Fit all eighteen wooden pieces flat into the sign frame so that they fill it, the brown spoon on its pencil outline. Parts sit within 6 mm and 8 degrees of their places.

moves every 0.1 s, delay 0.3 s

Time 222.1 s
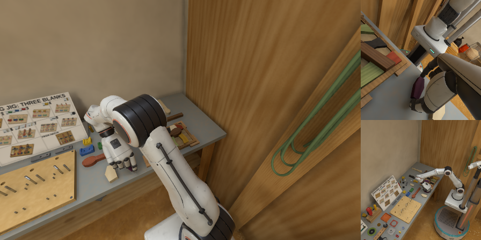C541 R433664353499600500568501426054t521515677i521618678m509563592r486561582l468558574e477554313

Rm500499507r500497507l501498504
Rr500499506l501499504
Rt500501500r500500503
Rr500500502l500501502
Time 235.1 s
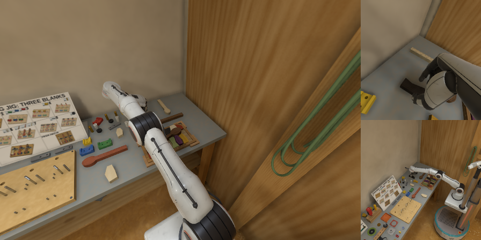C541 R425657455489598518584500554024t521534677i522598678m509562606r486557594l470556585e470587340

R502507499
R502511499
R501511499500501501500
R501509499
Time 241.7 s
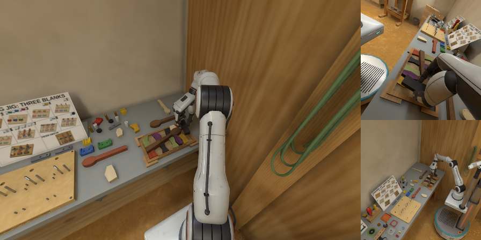C541 R510648407509598485412501452014t522543676i522593677m509564589r486560580l469559572e523559338

R500512499
R500508499499500500500
R499503499
hold
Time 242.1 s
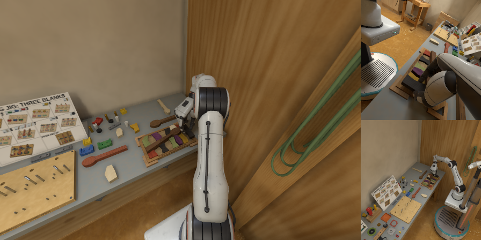C541 R512655405512598483417501444014t522543676i522593677m509564589r486560580l469559572e523562341

hold
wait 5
R498500499500499500500
R497501500
R498503500
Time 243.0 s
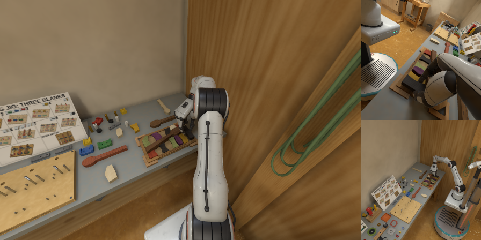C541 R512656405512598483417500444014t522543676i522593677m509564589r486560580l469559572e523562341

R500505499
R498503498
R496500497501499500500
R495499497
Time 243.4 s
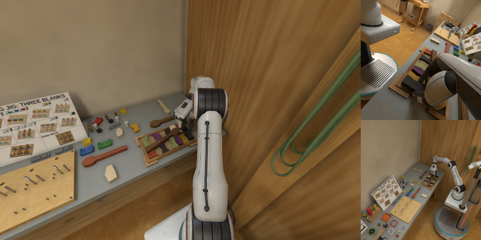C541 R511658405512598483418500443014t522543676i522593677m509564589r486560580l469559572e523563342

R496499497
R497499498
R498499498
R499501499
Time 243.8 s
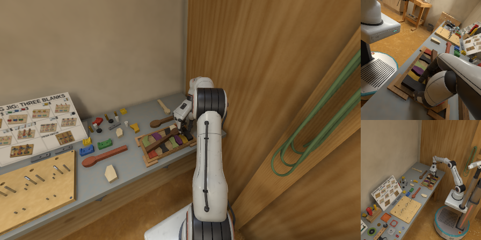C541 R509658405512598484418501443014t522542676i522593677m509564589r486560580l469559572e522562341

R500502499
hold
Rt500508498i501492499
Rt500503499i500497499
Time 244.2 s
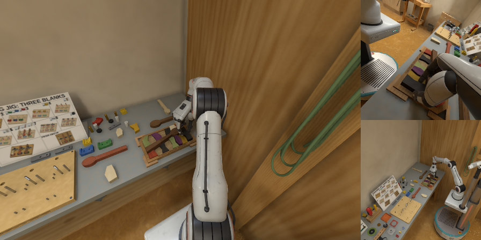C541 R509659405512598484418501443014t522542676i522593677m509564589r486560580l469559572e521562341

Rt500499500i500501500
Rt500499500
Rt500498500i500502500
hold
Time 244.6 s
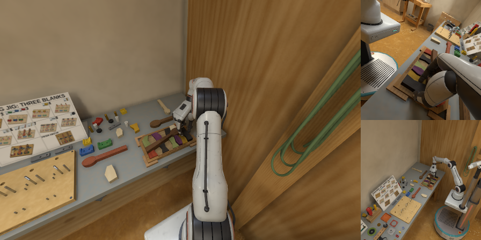C541 R509659405512598484418501443016t522541676i521594678m509564589r486560580l469559572e522562341

Rt500498500m500500502r500499501l500499501
Rt500497500m500499508r500500505l500499504
Rm500498510r500499505l500498504
Rm500497507r500498510l501498508
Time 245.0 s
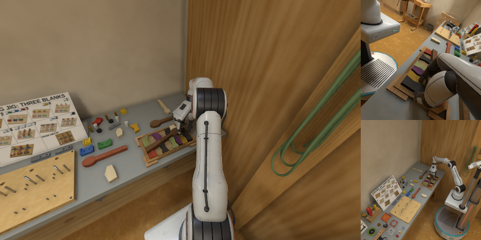C541 R509659405512598484418501443019t521539676i521596678m509564590r486560580l469559573e522562341

Rm500498505
Rm500500503r500499507l500500504
Rm500500503l501500503
R501498499m499501503
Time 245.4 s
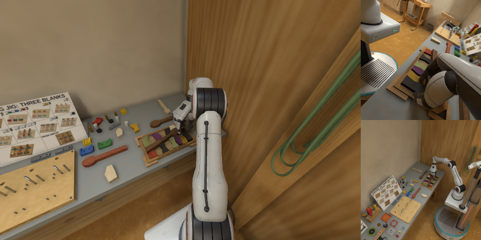C541 R509659405512598484418501443020t521537676i521596678m509560600r486558590l469556581e522562341

R501492499
R499485499m500501502
R490481499m500501502l500500501
R479481500500501501500t500496500i500503500
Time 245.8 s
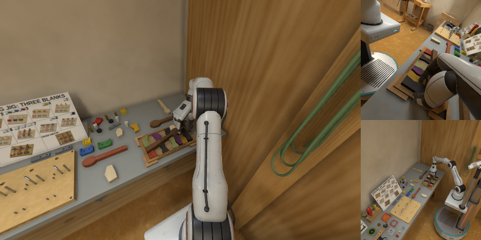C541 R509658405512598484418500443020t521537676i522596678m509560603r486557594l470556584e522562341

R460487501501502501500t500494500i500505500
R443494502503502502500
R433498501504502502500
R432498501504502503500
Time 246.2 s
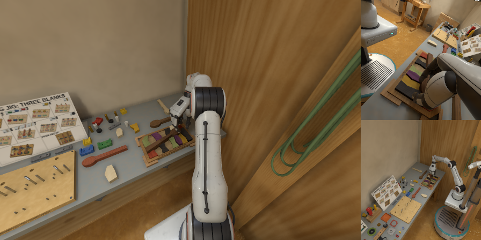C541 R500651405511598484417500444026t521533677i522599678m509561605r486557594l470556585e518560339

R433498502504503503500
R433499502504503503500
R433500502504503504500
R433499502504503504500
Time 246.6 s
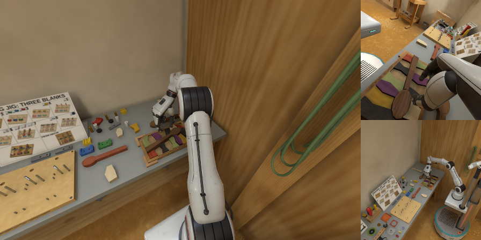C541 R471650407509599488415501447029t521531676i522601678m509561605r486557594l470556585e508561339

R433499503505503504500
R434499502505503504500
R434499502505503504500
R434501503505502504500
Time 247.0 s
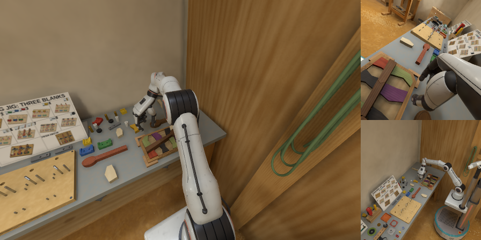C541 R442650409506600492413501450029t521531676i522601678m509561605r486557594l470556585e497565339

R435505503505502504500
R441509502504503504500
R458514501
R477516501503501503500
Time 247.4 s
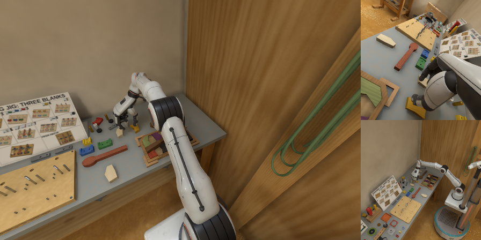C541 R413651410503600497412501453029t521531676i522601678m509561605r486557594l470556585e485574341

R492510501
R499502501
hold
hold
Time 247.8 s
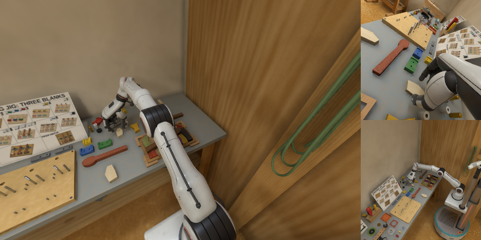C541 R401657411501600499411500455029t521531676i522601678m509561605r486557594l470556585e480580342

hold
hold
hold
R502500500
hold
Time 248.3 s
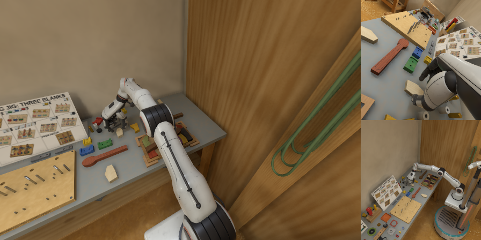C541 R401657411500600500411500455029t521531676i522601678m509561605r486557594l470556585e480580342

hold
hold
R501502499
R501506499
R501510499
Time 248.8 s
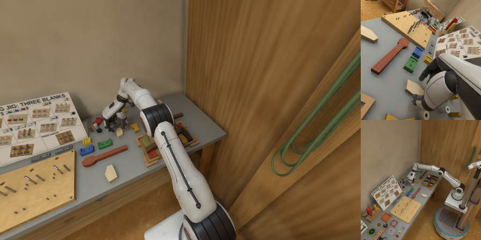C541 R401657412500600500411500455029t521531676i522601678m509561605r486557594l470556585e480580342

R501510499
R501508499
R501505499
hold
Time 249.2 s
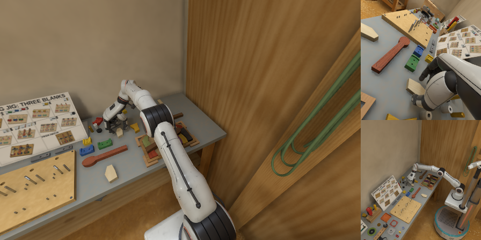C541 R401661411500600500411500455029t521531676i522601678m509561605r486557594l470556585e480581343

hold
hold
Rt500506500i500496500
hold
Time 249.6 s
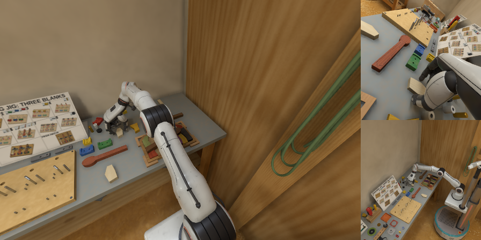C541 R401663411500600500411500455029t521531676i522601678m509561605r486557594l470556585e480581343

Rt500505500i500496500
Rt500504500i499496500
Rt500504500i499496500
R501500499t500499500i500496500
Rt500502499i500497499
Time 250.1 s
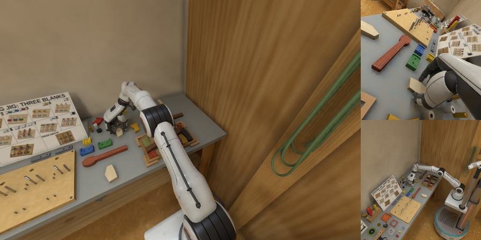C541 R401663411500600500411500455021t522537677i522597678m509561605r486557594l470556585e480581343

Rt500506498i501493498m500501497r500500497l500500497
Rt501512498i501490498m500500495r500500496l501500496
Rt501511498r500500496l501501496
Rm500500495r500500496l501501496
R501499500m500500496r500500496
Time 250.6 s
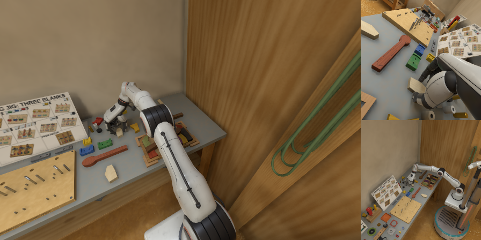C541 R401663411500600500411500455019t521538676i522595678m509562603r486557592l470556583e480581343

Rm500500496r500501496l500501497
Rm500500496r500501496l500501497
hold
R501496499m500500496r499501496l500501497
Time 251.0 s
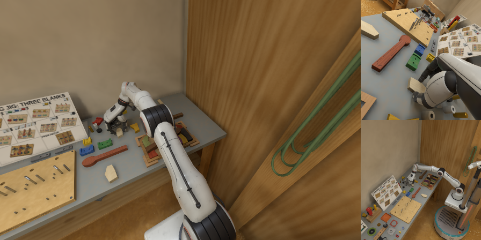C541 R401663411500600500411500455018t522539676i522595678m509562597r486557587l470557578e480581343

R501491499
R505481498500505499500m500501497r499501497l500501497
R512470496501512499500
R519468494501519499500m500502498r500502498
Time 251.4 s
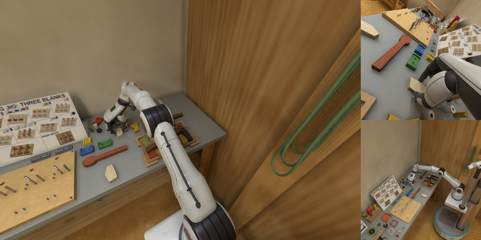C541 R401662411500600500411500455018t522539676i521595678m509562592r486559582l469559574e480580343

R524476491501525498500
R527485490500528498500
R530489489500532498500
R533493489501534497500
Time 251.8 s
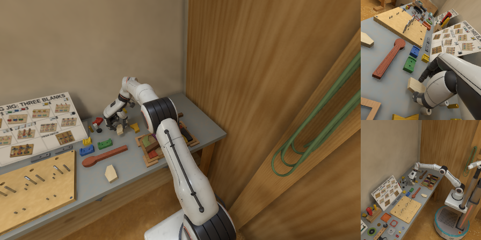C541 R407651410502600501403502475019t522539676i521595678m509564589r486560579l469559572e487562333

R533496489501535497500
R532498490500534497500
R530498490500531497500
R527498491500528497500
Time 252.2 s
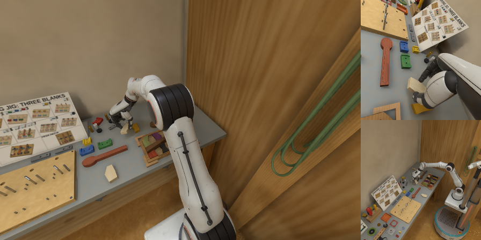C541 R420648405505600498403505524020t522539676i521595678m509564589r486560579l469559572e497546316

R524498492499526497500
R523499493499525497500
R523499493499523496500
R523499493499523497500
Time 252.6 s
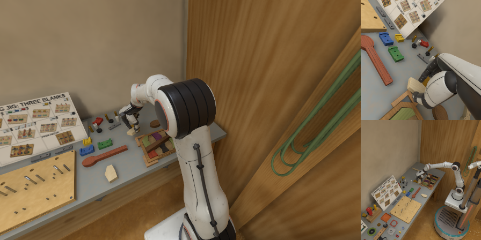C541 R432648401505600494424508565020t522539676i521595678m509564589r486560579l469559572e504539304

R524499493499524497500
R525499493498525497500
R527499492498528497500
R531499491498531497500
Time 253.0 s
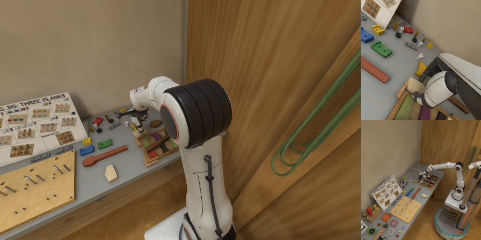C541 R442648398504599490453511588020t522539676i521595678m509564589r486560579l469559572e507536296

R533499491498534497500
R535499490497535498500
R535499490497535498500
R536499490497536498500
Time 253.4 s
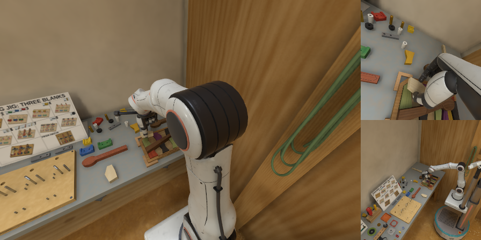C541 R454648394499599485495515599020t522539676i521595678m509564589r486560579l469559572e510535291

R535499490496536499500
R536500489496536499500
R536500489497535499500
R534502489497533500500
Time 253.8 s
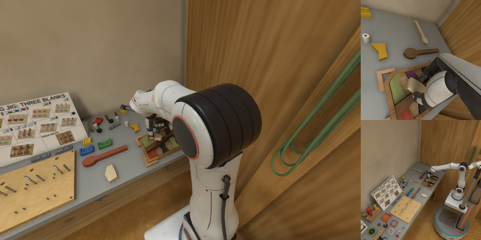C541 R468648389489598484546519587020t522539676i521595678m509564589r486560579l469559572e512534288

R527504491497527500500
R519508493498519499500
R510512497498509499500
R503514499498503499500
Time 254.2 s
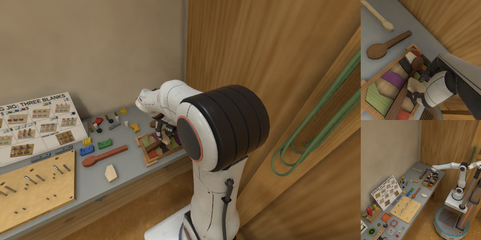C541 R482648384479597488582524553020t522539676i521595678m509564589r486560579l469559572e513534287

R500512500
R500507500
R501503500
hold
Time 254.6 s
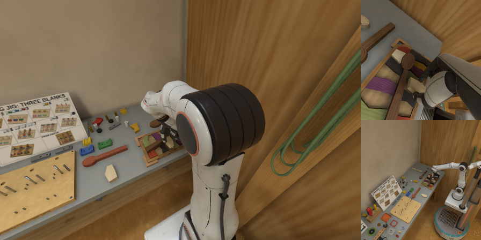C541 R485653383478597489588525541020t522539676i521595678m509564589r486560579l469559572e512535290

hold
R498500501501499500500
R496500503
R496500503500499500500
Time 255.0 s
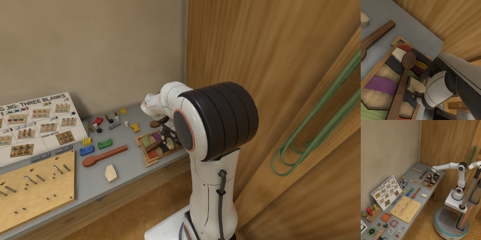C541 R485655383479597489588524541020t522539676i521595678m509564589r486560579l469559572e512535291

R498500502500499500500
R500503500
R501505499
R501505500t500510498i502490498
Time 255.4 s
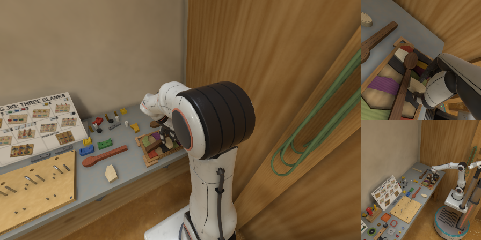C541 R484655385479597489587524543020t522539676i521595678m509564589r486560579l469559572e511535292

hold
R502501501
R503500503
R503499503
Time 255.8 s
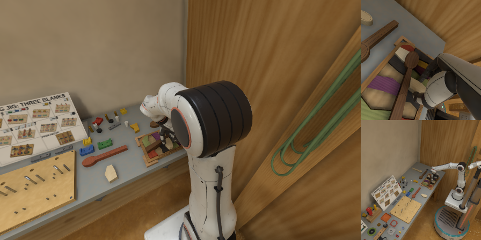C541 R484657385479597489587524543019t521539676i522595678m509564589r486560579l469559572e511535293

R501499501501500499500
R499500499503500496500
R497501498504500492500
R496501497505500491500
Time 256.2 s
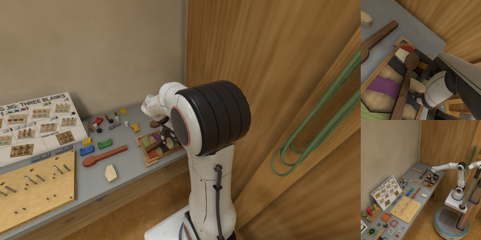C541 R485657386479597489587523543019t521539676i522595678m509564589r486560579l469559572e510535294

R495502497506500491500
R496502497506500491500
R496502498505500491500
R498501498503500494500
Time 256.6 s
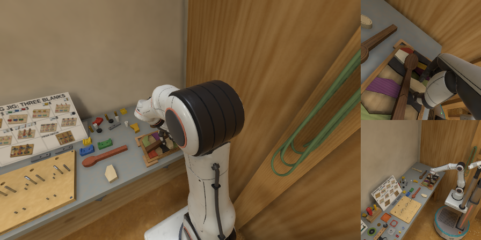C541 R484658385492600497589509544019t521539676i522595678m509564589r486560579l469559572e508536294

R501501499t501507498i501492498
Rt500502499i500497499
Rt500499500i500501500
Rt500499500i500502500
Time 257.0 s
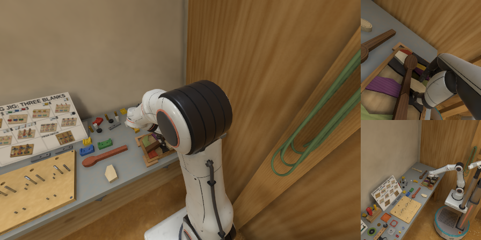C541 R483659385501600502590499544020t521539676i522595678m509564589r486560579l469559572e505537296

Rt500499500i500502500
Rt500498500i500502500
Rt500497500i500502500m500498507r500500504l501498505
Rm500497510r500498505l500498505
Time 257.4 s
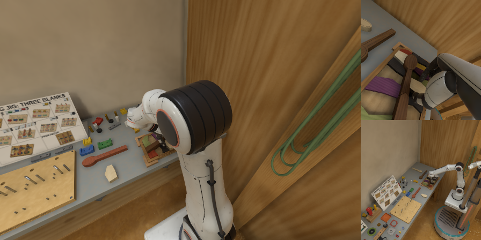C541 R484659385501600501590499544022t521537676i522597678m509564589r486560579l469559572e505537296

Rm500498511r500497510l501497508
Rt501499500m500500508r500499506l500499505
Ri499500500m500501505r500500505l500500504
Rm500500503r500500503l501500502
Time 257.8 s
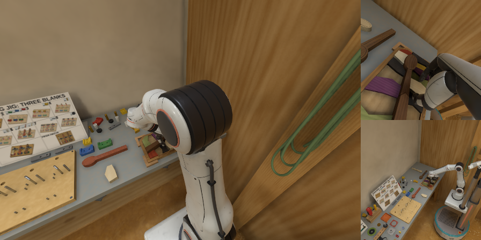C541 R484659385501600501590499544024t521534676i522599678m509561599r486558586l469557578e505537296

Rm499500502r500500503l501500502
R501498499r500500503l501500502
R501493499r500499502l500500502
R500487500
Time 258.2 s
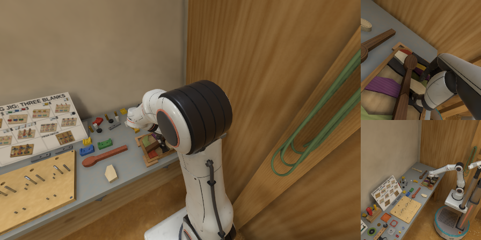C541 R484659385501600501590499544025t521534676i521599678m509561604r486558592l470556583e505537296

R496482503
R489481507499499500500
R474486516499497500500t500503500i500496500m500500499r500500499l501500499
R458492526500496500500t500501500i500499500m500501501r499500500l501500500
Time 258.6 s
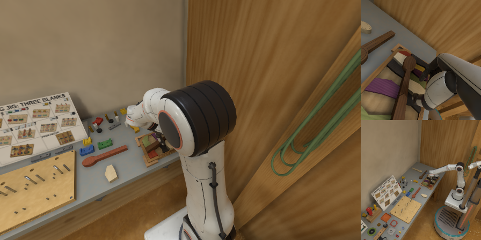C541 R483654386500600501590499544025t521534676i521599678m509561605r486557594l469556584e506536294

R450498532500496500500
R448500533500496501500r500500501
R448500534500495501500
R449500533500495501500
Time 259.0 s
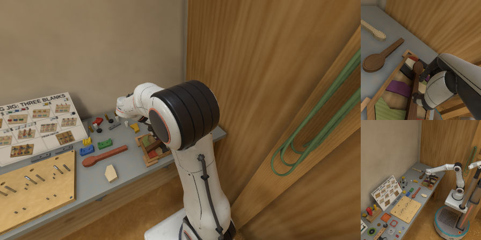C541 R467650395501600500588499548024t522535676i522599678m509562605r485557593l470556584e498540302

R449500533500495501500
R449501533501495502500
R451505531501495502500
R456510528501496502500
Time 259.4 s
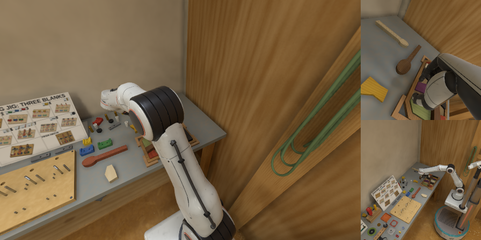C541 R444650410502600499584499554024t522535676i522599678m509562605r486557594l470556584e483552316

R470514520501497502500
R485515511
R495509504
R500502501501499501500
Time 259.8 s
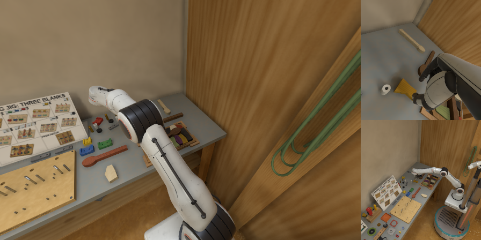C541 R426655421501600499581500558024t522535676i522599678m509562605r486557594l470556584e471567325

hold
hold
R502503500501500501500
R502507500
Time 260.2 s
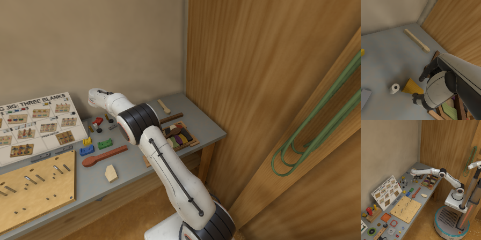C541 R424657423500600499580500559024t522535676i522599678m509562605r486557594l470556584e470569326

R502510500
R501511500
R501510500
R501507499
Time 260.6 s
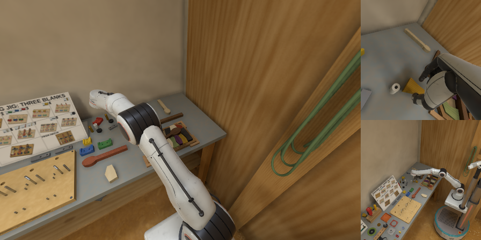C541 R425660423500600500580500559024t522535676i522599678m509562605r486557594l470556584e470569326

R501503499
hold
hold
Rt500504500i500495500
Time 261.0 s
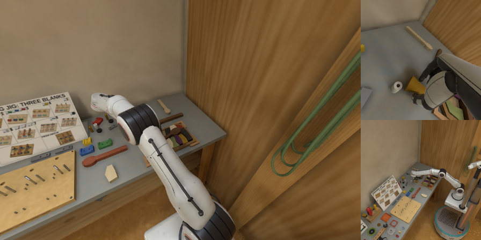C541 R425663423500600500580500559024t522535676i522599678m509562605r486557594l470556584e470570327

hold
Ri500495500
Rt500503501i500494500
hold
Rt500504500i500497500
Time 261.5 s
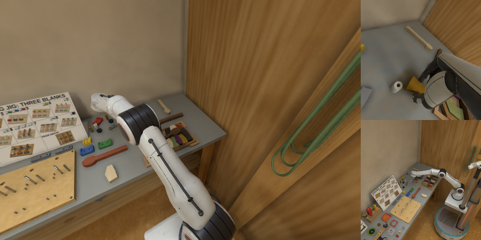C541 R425663423500600500580500559019t522539676i522595678m509562605r486557594l470556584e470570327

Rt500503499i500496499m500500499r500500499
Rt500507498i500492498m500500496r500501496l500500497
Rt500510497i501489497m500500495r500500496l501500496
Rm500500495r500500496
Rt501512497i502488497m500500496r500500496l501501496
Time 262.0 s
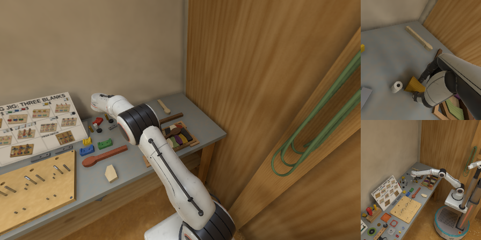C541 R425663423500600500580500559016t522540677i522591678m509562604r486557592l470556584e470570327

Rm500500496r500500496
Rm500500496r500501496l500501497
Rt501512497m500500496r500501496l500501497
Rm500500496r500501496l500501497
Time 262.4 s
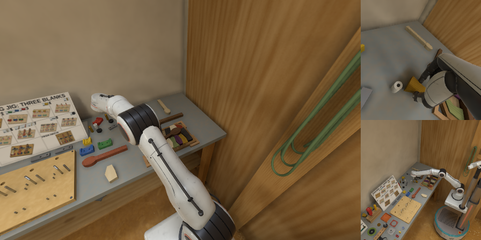C541 R425663423500600500580500559015t521540676i522591678m509563598r486557587l470557578e470570327

R501494500m500500496r499501496l500501497
R501486500m500500496l500501497
R502476500m500501497r499502498l500501498
R502469499
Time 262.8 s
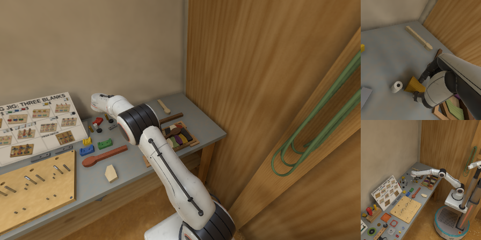C541 R425663423500600500581500559015t521541676i522591678m509563593r486558582l469558574e470570327

R511467497500501501500
R526471492499502503500m500500499r500502499
R543481487497503504500
R555489483496504505500
